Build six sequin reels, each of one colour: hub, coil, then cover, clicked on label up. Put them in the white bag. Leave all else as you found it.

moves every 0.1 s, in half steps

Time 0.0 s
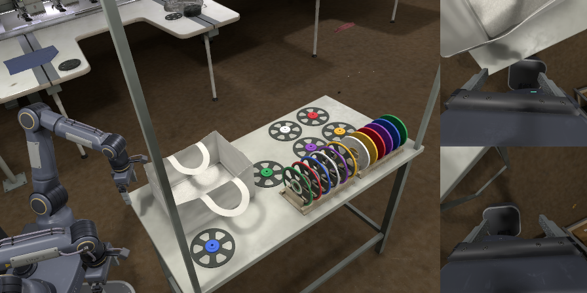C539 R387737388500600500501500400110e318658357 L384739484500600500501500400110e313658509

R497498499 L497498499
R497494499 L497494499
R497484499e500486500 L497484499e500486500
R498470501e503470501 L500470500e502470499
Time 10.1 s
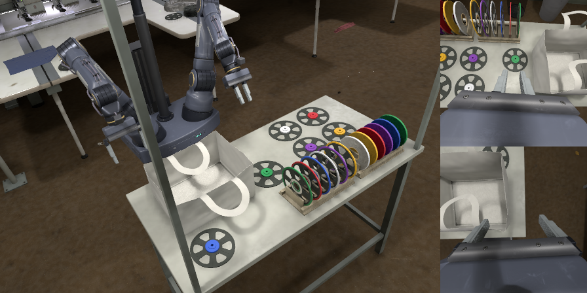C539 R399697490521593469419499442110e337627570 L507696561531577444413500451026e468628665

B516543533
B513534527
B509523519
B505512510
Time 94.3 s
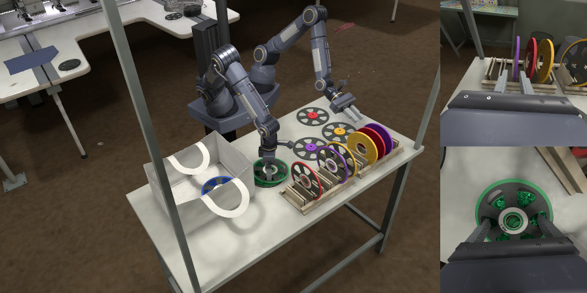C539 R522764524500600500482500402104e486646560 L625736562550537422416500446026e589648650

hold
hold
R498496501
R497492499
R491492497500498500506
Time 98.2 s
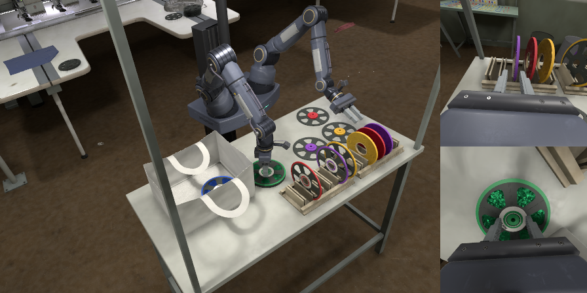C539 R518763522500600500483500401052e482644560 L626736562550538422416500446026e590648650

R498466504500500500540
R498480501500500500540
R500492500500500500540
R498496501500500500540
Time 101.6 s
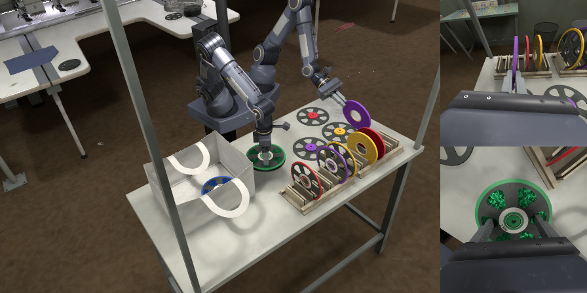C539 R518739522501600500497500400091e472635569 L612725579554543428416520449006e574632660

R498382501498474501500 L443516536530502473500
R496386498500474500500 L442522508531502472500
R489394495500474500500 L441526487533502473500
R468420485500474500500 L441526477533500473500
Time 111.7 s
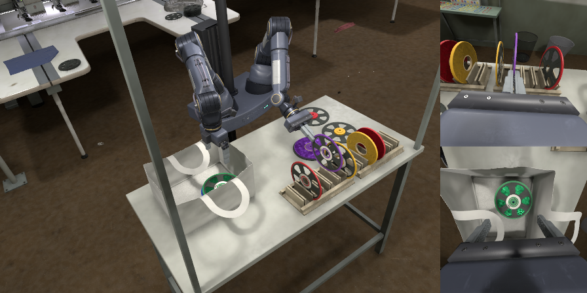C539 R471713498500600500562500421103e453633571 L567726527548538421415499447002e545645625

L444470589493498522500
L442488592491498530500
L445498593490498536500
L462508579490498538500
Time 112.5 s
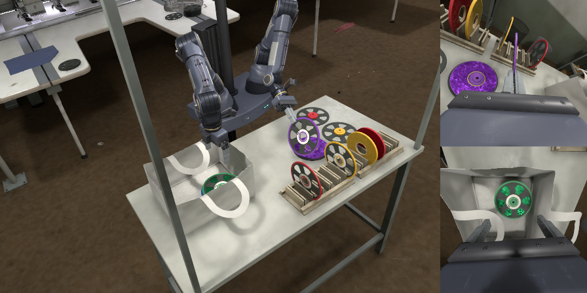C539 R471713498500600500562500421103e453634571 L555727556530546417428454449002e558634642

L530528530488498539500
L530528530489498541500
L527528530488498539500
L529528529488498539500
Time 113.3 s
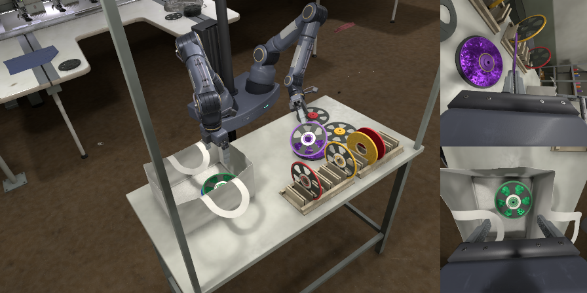C539 R471713498500600500562500421103e453634571 L567739567505543410467416457002e592649653

L529524529488498539500
L528522527489500537500
L526520524490500531500
L518514519492498524500
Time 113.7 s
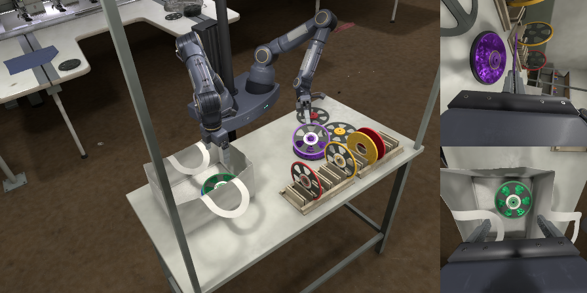C539 R471713498500600500562500421103e453634571 L573744572496536407491407464002e607662664

L511508512496500515500
hold
L501500502498500501500
hold
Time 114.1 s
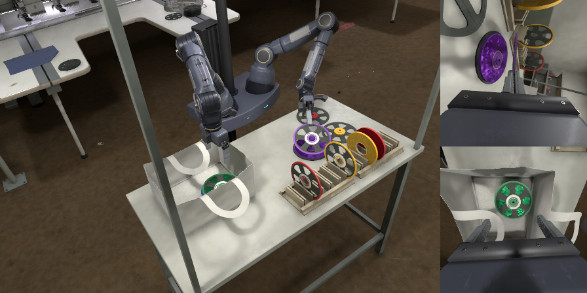C539 R471713498500600500562500421103e453633571 L574745573493534406497406466002e610666668

hold
hold
L499506503
L498512501
L498520501
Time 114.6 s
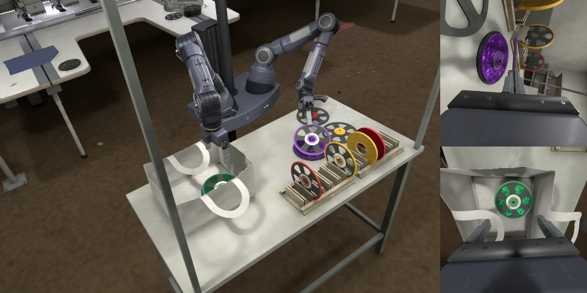C539 R471713498500600500562500421103e453633571 L574746573494534406497406466002e611667667

L498522501
L500520500
L500512500500500500540
L499506503500500500540
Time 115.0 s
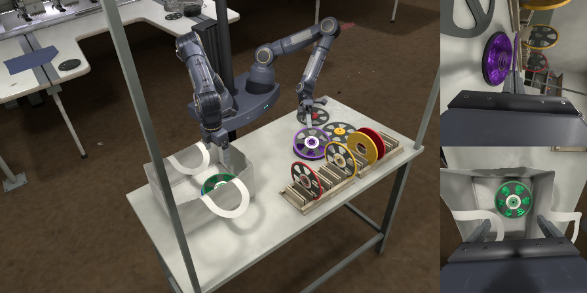C539 R471713498500600500562500421103e453633571 L574751573494534406497406466002e612671666

L499504503500500500540
L499502503500500500540
L499500503500500500540
L499498503500500500540
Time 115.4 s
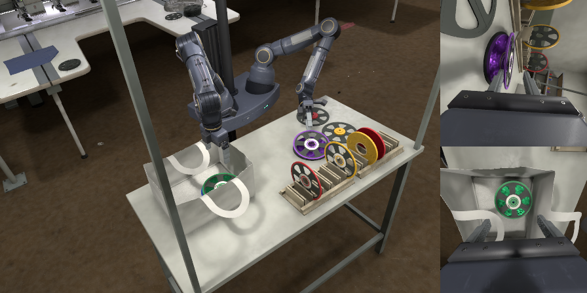C539 R471713498500600500562500421103e453633571 L574751573494534406497406466042e612672666

L499498503500500500540
L498498501500500500540
L498498501500500500540
L498498501500500500539
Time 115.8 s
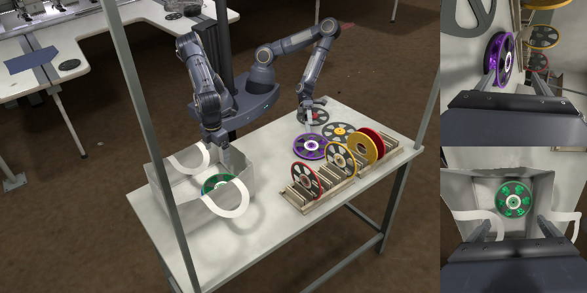C539 R471713498500600500562500421103e453633571 L574751573494534406497406466082e612672665

hold
hold
hold
hold
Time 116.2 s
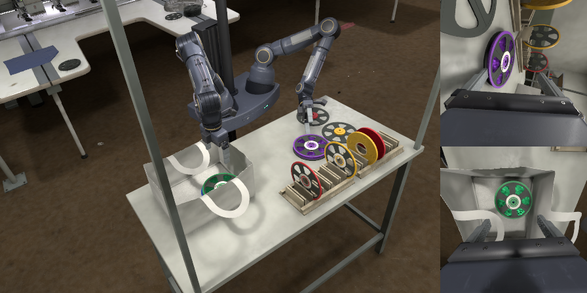C539 R471713498500600500562500421103e453633571 L574751573494534406497406466110e612672665

hold
L501500504
L500498507
L500496514
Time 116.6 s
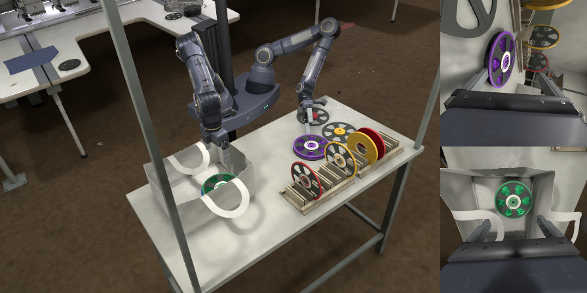C539 R471713498500600500562500421103e453633571 L574751573494534406497406466110e612672666

L500490522
L502476528499500498500
L501460531501500494460
L500456529504500488460
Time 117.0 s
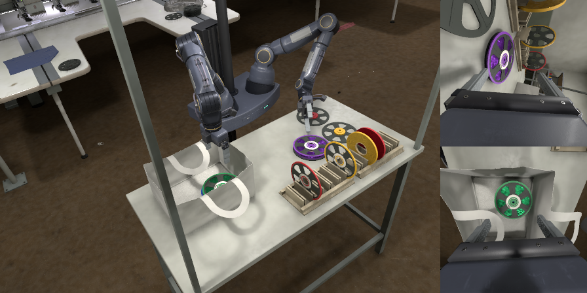C539 R471713498500600500562500421103e453633571 L575747578494535406496406465110e611666671

L498458523505502479460
L500468517509502470500
L500476514510502464460
L501480512510500462460
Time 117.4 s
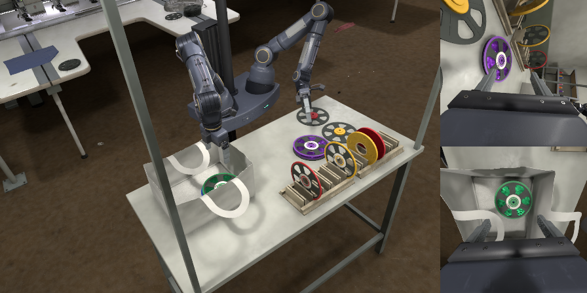C539 R471713498500600500562500421103e453634571 L575740582500540408478411461070e602652671

L502482513511500459460
L499482513512502461460
L501482512510502462500
L503484508510500462500
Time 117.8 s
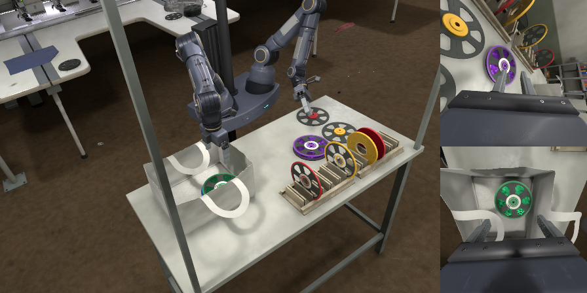C539 R471713498500600500562500421103e453634571 L575736584512545412453424455025e591642668

L508486502510500462500
L520488484510500462500
L534494465512502461500
L545500445512502461500
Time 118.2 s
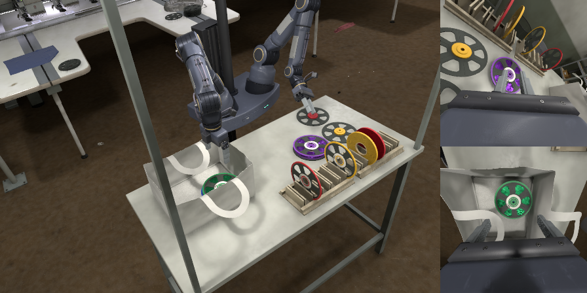C539 R471713498500600500562500421103e453634571 L579734581524547415435443450026e583638662

L553502435512500461500
L556502433510500462500
L557502430510502462500
L557502430510502462500
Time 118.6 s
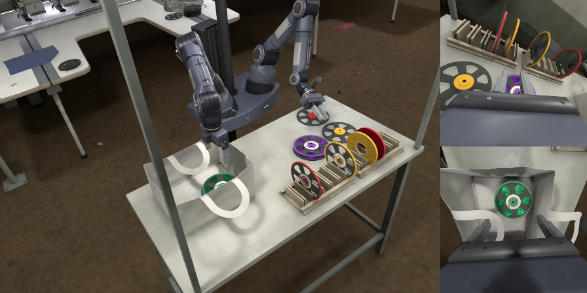C539 R471713498500600500562500421103e453633571 L590735566537545418421468447026e579640650

L555502431510500462500
L552502438509500463500
L547500444509500467500
L535500459508500476500
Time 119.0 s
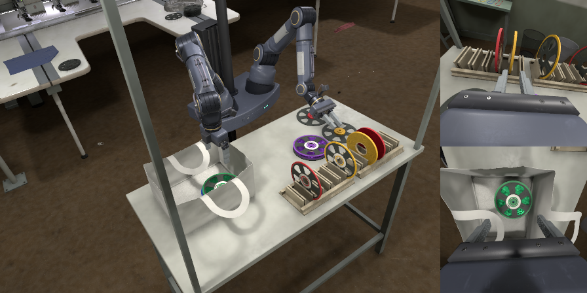C539 R471713497500600500562500421103e453633571 L601736552547540421416493446026e574645638

L521498474504500485500
L510500491502500492500
L504498499
hold
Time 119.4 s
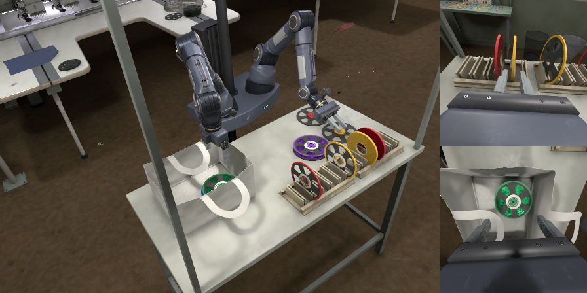C539 R471713498500600500562500421103e453633571 L604736549550537422416501446026e572646634

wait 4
L501500504
hold
hold
hold
R507498507500500500460 L507504493
R520498515500498500460 L515510483498500501500
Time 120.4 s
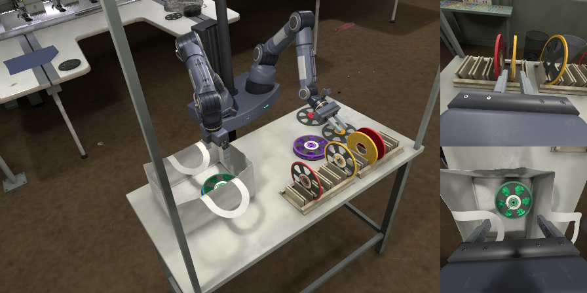C539 R471713498500600500562500421103e453633571 L605737547550538422416501446026e572647634

R543498529499498498460 L524516472
R566500540499498498460 L527516465
R582506551500496500468 L522516468
R589514556500494500500 L516514477500500500481
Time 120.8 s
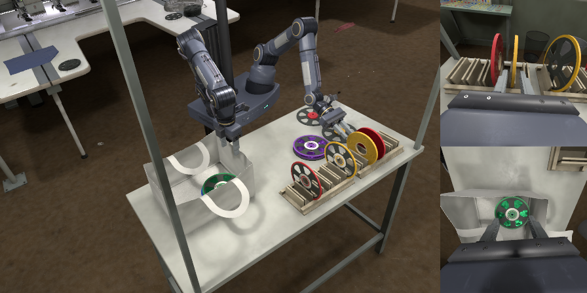C539 R486714506500600500564500423056e454632574 L610741541550537422416500446026e574652629

R592524558 L509506489
R589532556500496500500 L503498498
R589538556500496500500
R589538556500496500500
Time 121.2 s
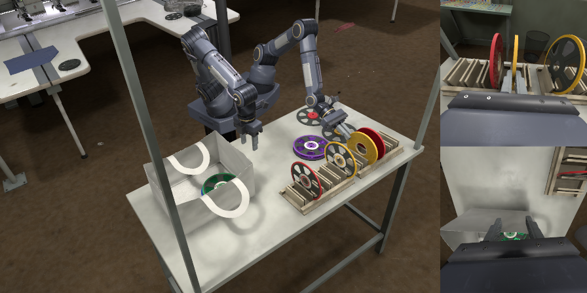C539 R502720516500600500566500425052e459631574 L610741539550538422416500446007e575654628

R589540556500496500500
R587538554500496500500 L499496503
R589540556502494499500e555508489 L499490503
R589540556 L497482507
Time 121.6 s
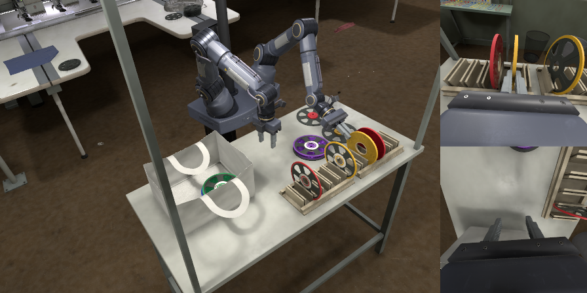C539 R523730528500600500569500427052e468633572 L610740540550538422416500446006e575653628

R589540556499496498500 L491464516
R587538554499496498500 L484450526
R587538554500494500500 L471440546498500501500
R587538554 L459442564498500504500
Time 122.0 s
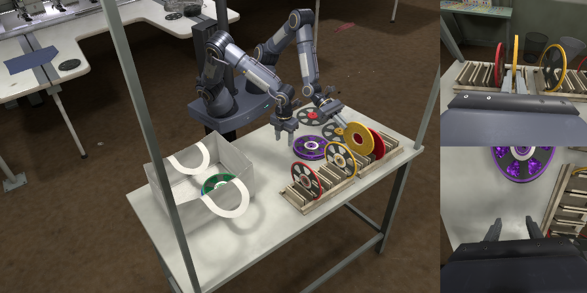C539 R541738539500600500571500429052e481636570 L606730546550538422416499446006e572645635

R585538554500496500500 L450454580493498512500
R589540556499496498500 L440468589492496520500
R589540553499496498500 L440486594489496529500
R587540554502496499500 L443496591486494533500
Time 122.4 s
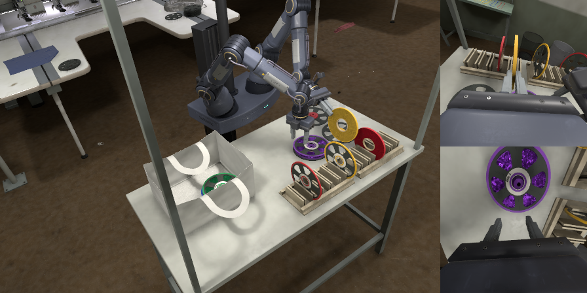C539 R560747549500600500573500431052e497642570 L595725565545541421419483445006e570635650

R580536550502496499500 L463508578486494536500
R567530542499496498500 L481516561484494537500
R547520531 L504522548484494537500
R530512519 L517524539484492537500
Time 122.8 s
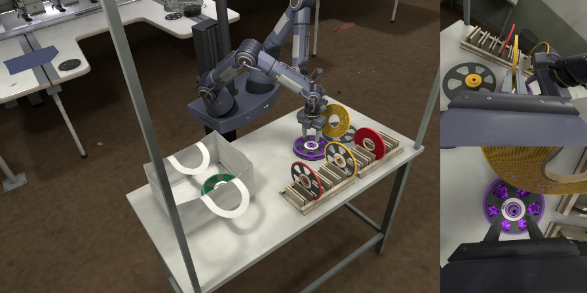C539 R572753557500600500574500433052e509649573 L592728577538543418429457444006e577634661

L524524532484494537500
R502500503 L525526529485494539500
L527528530485494539500
L526526528484494537500
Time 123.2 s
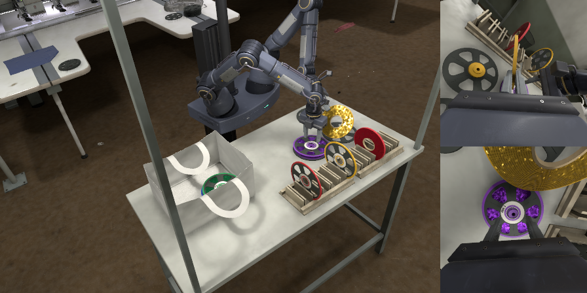C539 R574753558500600500574500433052e510650573 L598734583529544415447433447006e587639668

L526526528486494536500
L526524528486494536500
L526522528486494536500
L527524530484492537500
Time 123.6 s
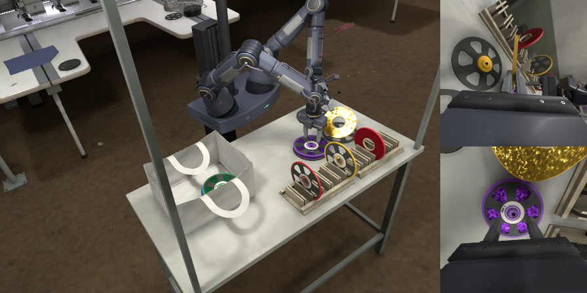C539 R574753558500600500574500433052e510650573 L604740588522542412470417453006e598646678

L525524529484492537500
L526524528484494537500
L525522529485494534500
L522520526487494531500
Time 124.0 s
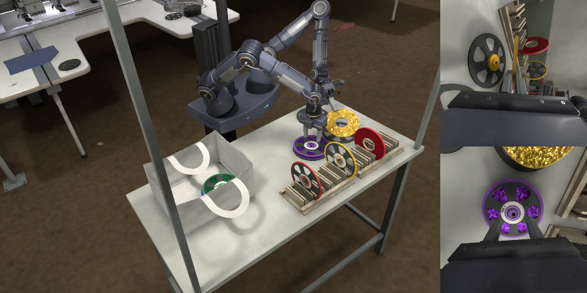C539 R574753558500600500574500433052e510650573 L610745594516538409495408461006e606656689

L515514519490496524500
L509508510494498516500
L503504505
hold
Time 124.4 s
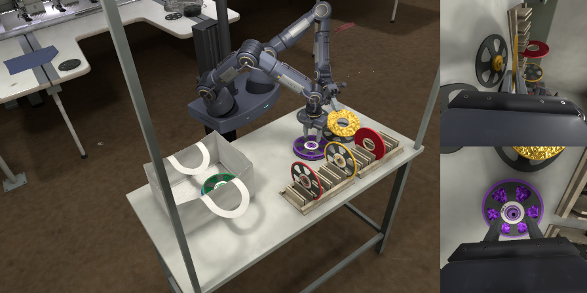C539 R574753558500600500574500433052e510650573 L612747596513536408505407464006e608661695

hold
hold
L497496499498500501500
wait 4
R497498499
R496498498 L494498499
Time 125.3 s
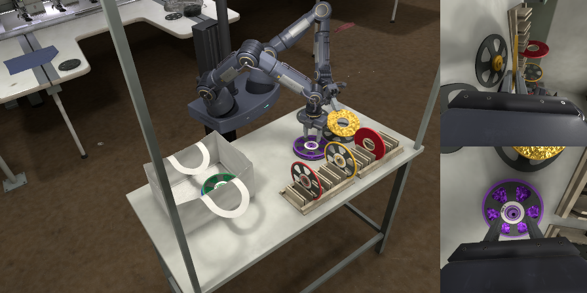C539 R574753558500600500574500433052e510650573 L612747596513536408505407465006e608661695

L493496497
hold
hold
R497500499500500500540
R497504499500500500540
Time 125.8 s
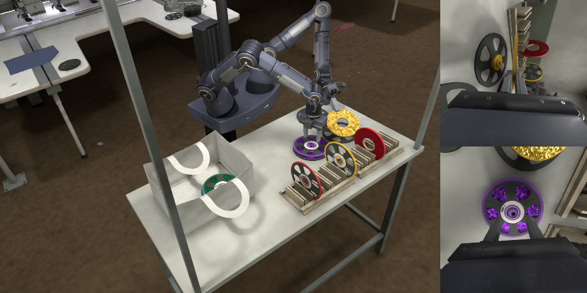C539 R573753557500600500574500433052e510650573 L612747596513536408505407465006e608661695

R497512502500500500540
R497520502500502500540
R497526502500502500540
R497528502500502500538
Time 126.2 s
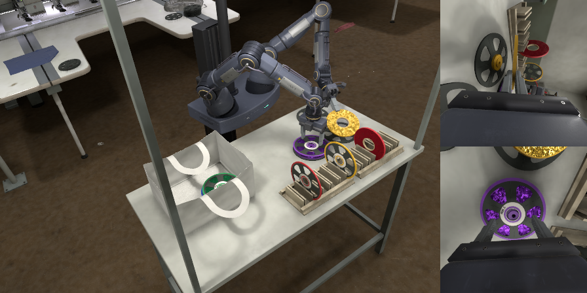C539 R573756557500600500574500432078e512652572 L612747596513536408505407465006e608661695

R498528504
R497526502500502500500 L497498499
R498522501
R497514499
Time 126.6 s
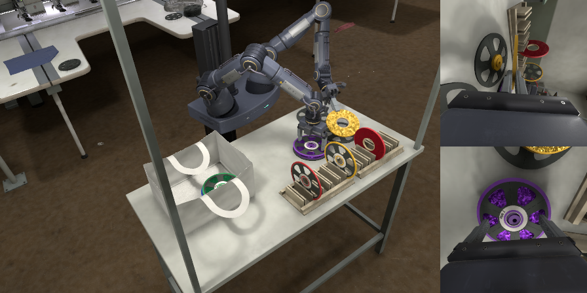C539 R573762558500600500573500432109e514654572 L612747596513536408505407465006e608661695

R497508499500500500479
hold
R498502501
hold
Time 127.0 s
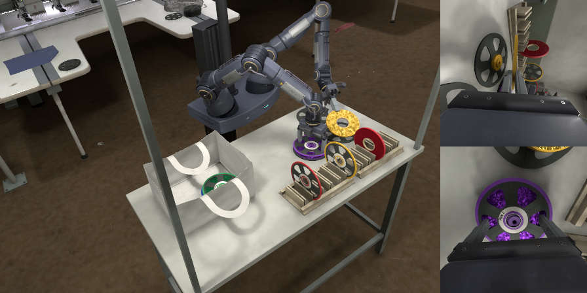C539 R573764558500600500573500431105e515655572 L612747596513536408505407465006e608661695

hold
hold
hold
R497494499
R497492499501500497506
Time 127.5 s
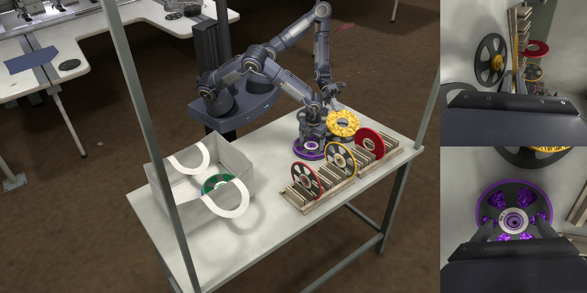C539 R573764558500600500573500431091e515655572 L612747596513536408505407465006e608661695

R497494495
R494498492500500500500
R496500493
R498502497500500500512
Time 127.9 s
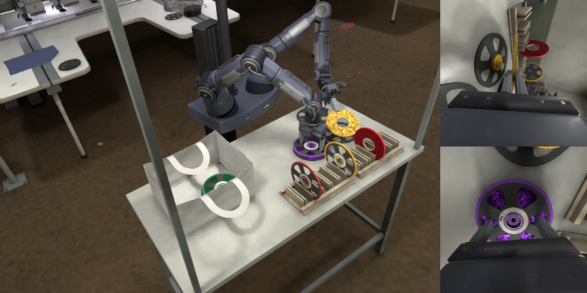C539 R573764557500600500573500432091e514655571 L612747596513536408505407465006e608661695

R497504499
hold
hold
hold
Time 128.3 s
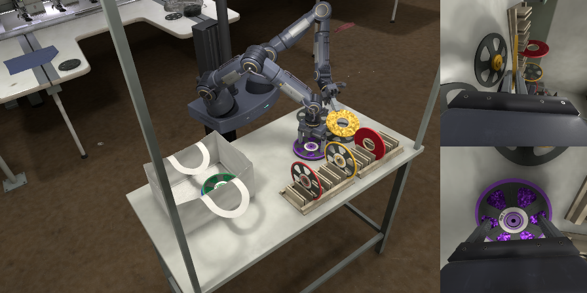C539 R573764557500600500573500431103e514655571 L612747596513536408505407465006e608661695

R497492499
R497484499500500500460
R498472501500500500460
R497464499500500500460
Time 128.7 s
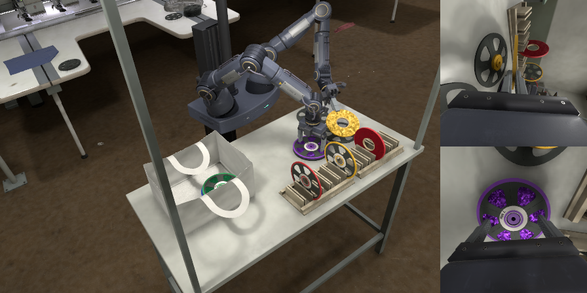C539 R573762557500600500573500431103e513654571 L612747596513536408505407465006e608661695

R497466499
R496474501500500500461
R496486501
R497492499
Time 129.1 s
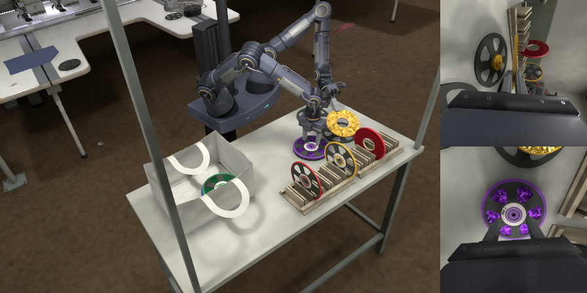C539 R573756557500600500573500432052e511651572 L612747596513536408505407465006e608661695

hold
hold
hold
R498512501
R499526503
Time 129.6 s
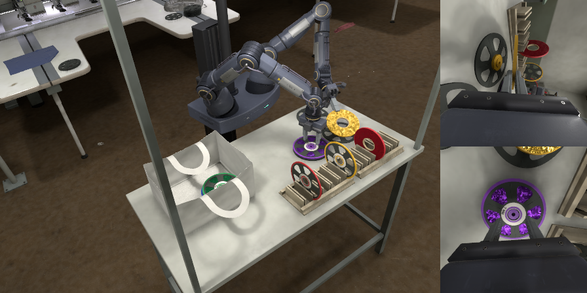C539 R573757557500600500573500432052e511651572 L612747596513536408505407465006e608661695

R501536502
R500536500
R497534499
R497530499
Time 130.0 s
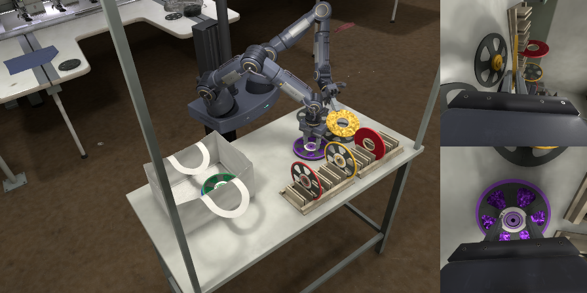C539 R573764557500600500573500431052e514655571 L612747596513536408505407465006e608661695

R497530502
R496534501
R496536501
R496532501
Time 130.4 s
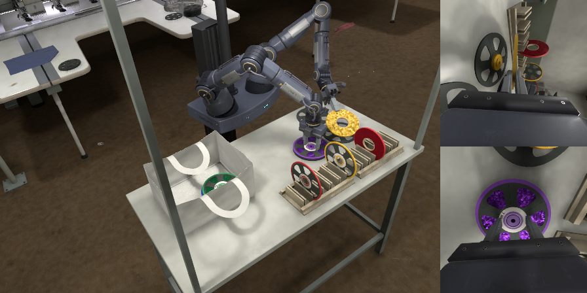C539 R573764557500600500573500431052e514656570 L611747596513536408505407465006e609662694

R496514501
R496494501
R496474501
R498458501499500498540
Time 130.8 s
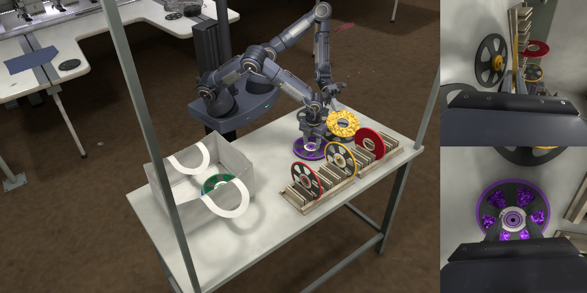C539 R573762557500600500573500431052e513655571 L612747596513536408505407464006e608662695

R497464502499500498540
R497480502500500500540
R497494499500500500540
R500498500500500500540
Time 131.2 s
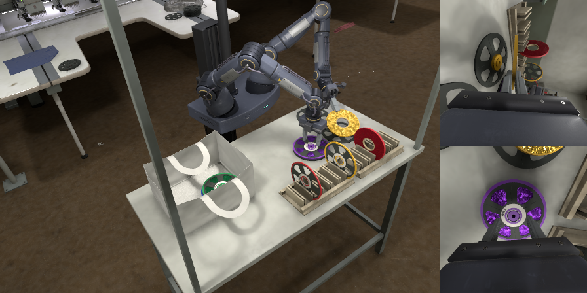C539 R573758557500600500573500431064e512652572 L612747596513536408505407465006e608661695

R497498499500500500540
R497498499500500500531
hold
hold
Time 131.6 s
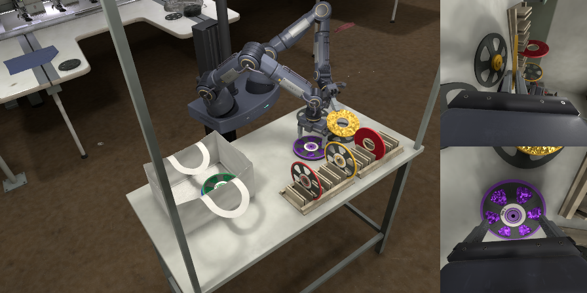C539 R573757557500600500573500431110e512652572 L612747596513536408505407465006e608661695

hold
R497510502 L494504499
R497522502 L492512498
R496530501 L489520498
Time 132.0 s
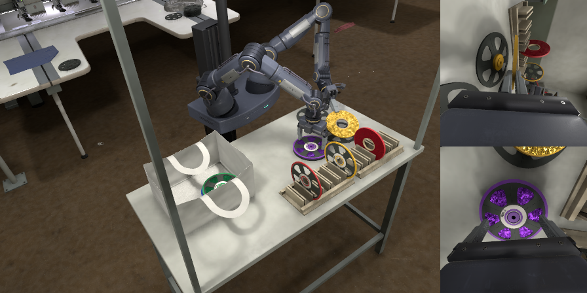C539 R573760557500600500573500431110e512653571 L611749596513536408505407464006e609662694

R497530499 L489524498
R497522499 L492518498
R497512499502500499476 L494512499500500500540
R497506499 L497506499500500500540
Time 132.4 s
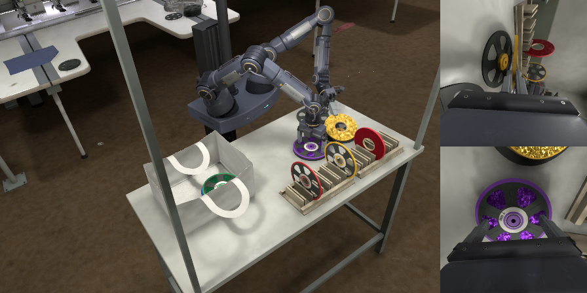C539 R573765557500600500573500431110e514655570 L610752595513536408505407464006e611666693

L497504499499500498540
R498500501 L498500501499500498540
L498498501500500500540
L497498499500500500540
